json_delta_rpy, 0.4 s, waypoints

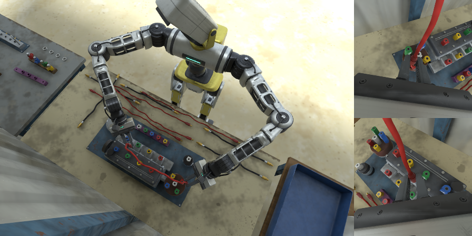R 569 -121 190, 49 52 -70, 72 -69 0, 14. L 609 209 201, 53 -47 -71, -66 -75 1, 14. Base. Camera 716 200 1176, -35 -16 -92, -43 90 1

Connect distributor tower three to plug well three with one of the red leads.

{"right": {"position": {"x": 41.1, "y": -7.4, "z": -16.8}, "rotation": {"roll": 2.6, "pitch": -2.8, "yaw": -5.5}, "grip": 0.00}, "left": {"position": {"x": 45.5, "y": -24.2, "z": -17.6}, "rotation": {"roll": -2.3, "pitch": -3.4, "yaw": 6.9}, "grip": 0.00}}
